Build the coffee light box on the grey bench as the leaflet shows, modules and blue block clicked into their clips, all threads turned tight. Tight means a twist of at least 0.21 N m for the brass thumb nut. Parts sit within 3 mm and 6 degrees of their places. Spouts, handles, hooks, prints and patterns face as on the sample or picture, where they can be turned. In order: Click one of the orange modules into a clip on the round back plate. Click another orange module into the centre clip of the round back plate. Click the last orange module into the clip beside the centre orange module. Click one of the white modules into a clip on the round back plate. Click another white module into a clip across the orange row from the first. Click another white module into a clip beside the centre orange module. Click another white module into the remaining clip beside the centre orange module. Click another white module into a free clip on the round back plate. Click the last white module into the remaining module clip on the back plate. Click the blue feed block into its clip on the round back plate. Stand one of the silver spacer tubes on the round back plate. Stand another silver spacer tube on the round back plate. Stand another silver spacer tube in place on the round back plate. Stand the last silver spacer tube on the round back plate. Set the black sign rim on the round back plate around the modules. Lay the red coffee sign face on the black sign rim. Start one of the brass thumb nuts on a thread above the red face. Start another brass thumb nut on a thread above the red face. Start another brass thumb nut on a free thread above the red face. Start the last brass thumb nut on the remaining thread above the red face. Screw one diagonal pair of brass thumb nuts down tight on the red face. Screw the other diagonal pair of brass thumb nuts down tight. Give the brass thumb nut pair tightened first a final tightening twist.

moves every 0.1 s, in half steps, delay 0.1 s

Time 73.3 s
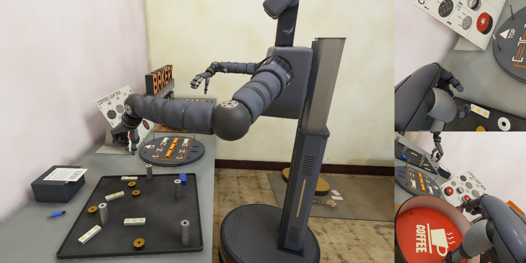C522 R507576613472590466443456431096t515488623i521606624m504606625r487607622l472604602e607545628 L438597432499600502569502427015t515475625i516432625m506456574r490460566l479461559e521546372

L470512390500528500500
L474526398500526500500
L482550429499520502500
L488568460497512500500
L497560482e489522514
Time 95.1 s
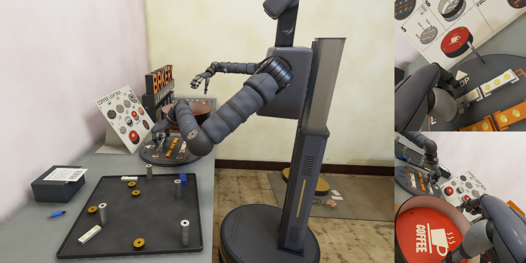C522 R507577613472590466443456431096t515488623i521606624m504606625r487607622l472604602e607545628 L457619498498600500600502492011t516471624i515433626m506457573r490460565l478461557e504581418

L500488500t500494500i501507499
L500492500t500494500i500505500
Lt500494500i500504500
Li500504500
Lt500495500i501505500
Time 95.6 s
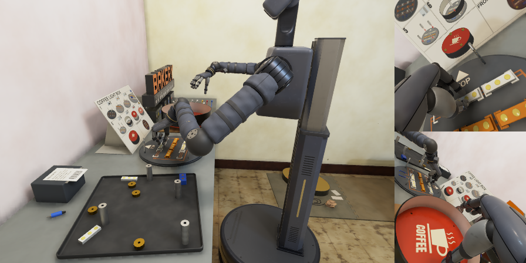C522 R507576613472590466443456431096t515488623i521606624m504606625r487607622l472604602e607545628 L457618498498600500600502492000t515463625i516443626m506457574r490459566l479461560e504581418

Lt500495500i501505500
L500504500500506500500t500498499i500503499
L500510500501510498500t501493498i501507498m500500499r500500499l500500499
L501516498t501489496i502510496m500500497r500500497l500500497
L503522500t500491498i501507498l501500497
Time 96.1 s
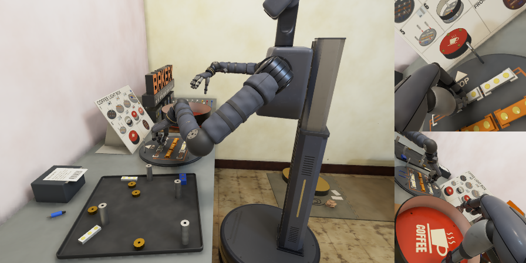C522 R507576613472590466443456431096t515488623i521606624m504606625r487607622l472604602e607545628 L457618498498600501599502488000t515460625i517448625m506457573r490459566l479461559e504581417

L503528500498500499500m500500497r500500497
L501534498m500500497r500500497l501499498
L500536497t501492497
Lt501490496i501506497m500499498r500499498l500499498
Lt501488496i501507498m500499498r500499498
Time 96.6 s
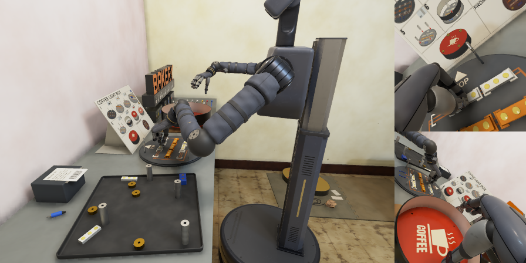C522 R507576613472590466443456431096t515488623i521606624m504606625r487607622l472604602e607545628 L457619498497600502599503488000t515461625i517450625m506457569r490459561l479460555e504581416

Lt501486495i501508497m500500497r500499497l500500498
L504532498l500500498
L501520498t501493497i500501499m500500501r500501500l501500500
L501502498t501505499i499488501m500500505r500500502l500500503
L501468498t501513500i498481501m500500506r500501507l500501504e486484499
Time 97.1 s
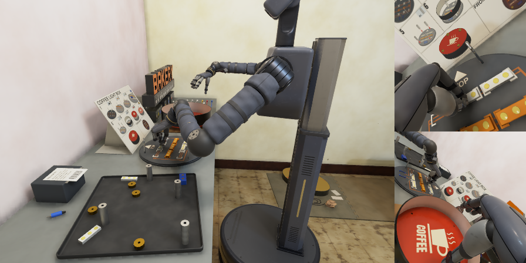C522 R507576613472590466443456431096t515488623i521606624m504606625r487607622l472604602e607545628 L457619498498600501599502488000t514461625i517451625m506456567r490459559l479460554e504581417

L501432496i498480500m500500506e478470498
L497406478500502500500t500509500i499488500m500500502
L492406455500504500500i500496500m500500502l500500502
L483436425500506500500
L476470399500508500500l500500502
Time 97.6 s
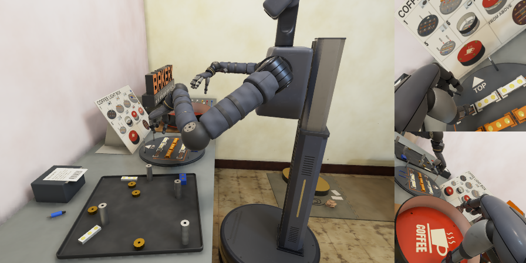C522 R507576613472590466443456431096t515488623i521606624m504606625r487607622l472604602e607545628 L456599491498600501599502486015t515474624i516431625m506456573r490460565l479461558e500573413

L474490388500510500500
L476496386500510500500e547448396
L476498386500508500500
L476500386500508500500
L474502388500510500500
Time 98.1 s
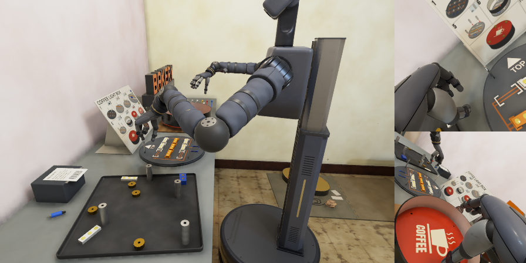C522 R507576613472590466443456431096t515488623i521606624m504606625r487607622l472604602e607545628 L449597460498600501597502477016t515475624i516431625m506456574r490460566l478461559e511561386

L473500386500510500500
L474500385500508500500
L476500386500508500500
L474500388500510500500
L474500388500510500500
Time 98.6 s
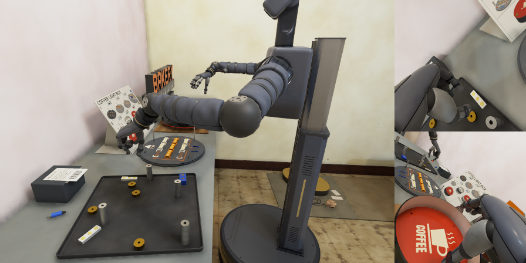C522 R507576613472590466443456431096t515488623i521606624m504606625r487607622l472604602e607545628 L442597428498600501595502469016t515475624i516431625m506456574r490460566l478461559e526542369

L474500388500508500500
L474500388500508500500
L476500386500510500500
L476500386500510500500
L474500388500510500500
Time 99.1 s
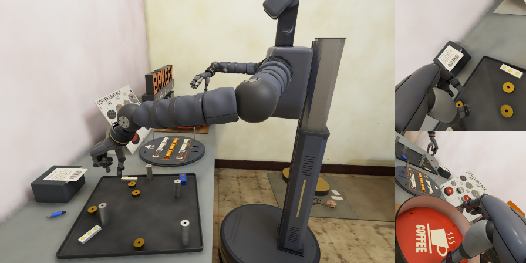C522 R507576613472590466443456431096t515488623i521606624m504606625r487607622l472604602e607545628 L435597396499600501592502461016t515475624i516431625m506456574r490460566l478461559e532532365

L475502390498510499500
L475512390497508500500
L477528397499508502500
L484552426500506500500
L491570460498504499500
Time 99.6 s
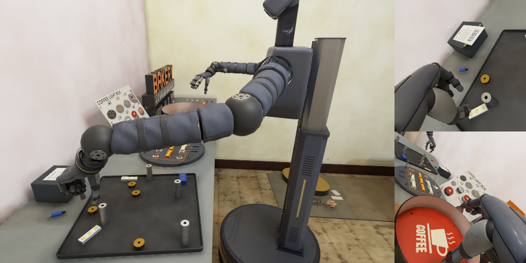C522 R507576613472590466443456431096t515488623i521606624m504606625r487607622l472604602e607545628 L429601367499600502588502453016t515475624i516431625m506456574r490460566l478461559e527541368

L497560485
L500536497
L501514498
hold
L500500500
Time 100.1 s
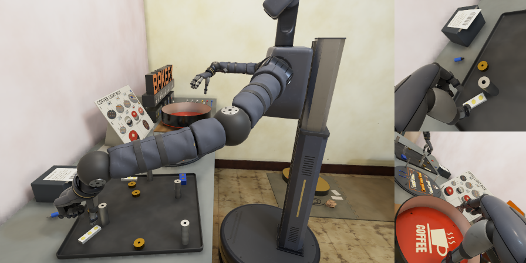C522 R507576613472590466443456431096t515488623i521606624m504606625r487607622l472604602e607545628 L428612364499600501588501452016t515475624i516431625m506456574r490460566l478461559e522550373

hold
L500502500
L500516500
L500532500e494510508
L499540502500502503500
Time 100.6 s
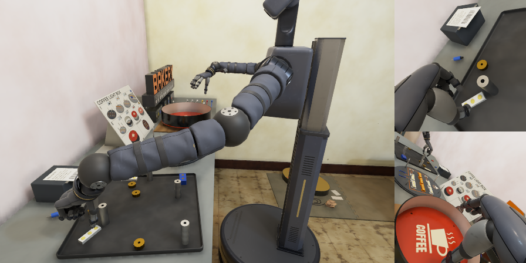C522 R507576613472590466443456431096t515488623i521606624m504606625r487607622l472604602e607545628 L428615364499600501588501452016t515475624i516431625m506456574r490460566l478461559e521551373

L499540502
L502534501500500500500
L500522500t500496500i500504500
L500514500i500505500
L500508500t500496500i500505500
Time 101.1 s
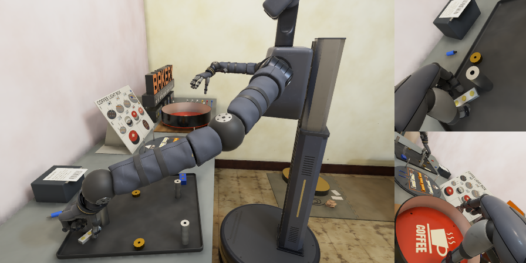C522 R507576613472590466443456431096t515488623i521606624m504606625r487607622l472604602e607545628 L428623364498600501588502452013t515473624i516433626m506456574r490460566l478461559e519555376

Lt500496500i500505500
Li500505500
Lt500496500i500506500
Lt499495500i500506500
L500504500t500496499i501504499
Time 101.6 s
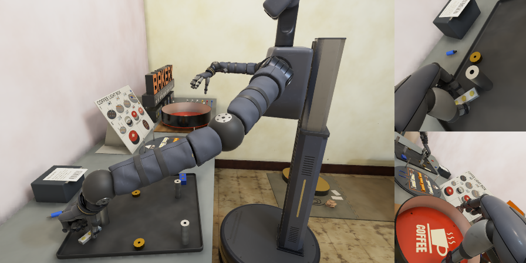C522 R507576613472590466443456431096t515488623i521606624m504606625r487607622l472604602e607545628 L428623364498600501588502452007t515471625i516440626m506456574r490460566l478461559e519555377

L500494500t500491497i501507497m500500498r500500498l500500498
L500476500t501487496i502511495m500500497r500500497l501500497
L500444500m500500497
L503416502i502512496m500500497r500500497l501499497
L509400520m500500497r500500497
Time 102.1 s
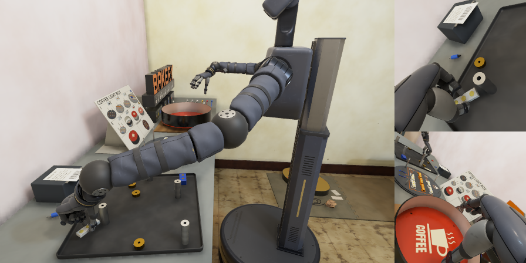C522 R507576613472590466443456431096t515488623i521606624m504606625r487607622l472604602e607545628 L428615364498600501588502452006t515469624i516441625m506456571r491460563l479461557e521552374

L515402542m500500497l500500498
L527432572m500500497r499500497l500500498
L538466597
L542490610m500500497r500499497l500499498
L543498613
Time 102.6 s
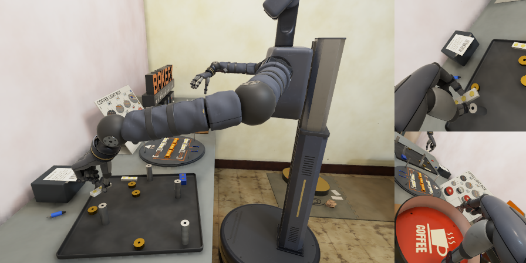C522 R507576613472590466443456431096t515488623i521606624m504606625r487607622l472604602e607545628 L435597382498600500588502452006t515469624i516441625m506456567r490460559l479460553e532533365

L543502613m500500497l500499498
L543500613500498500500r499499499
L543500613
L541498612
L541500612m500499499r500498499l500499500
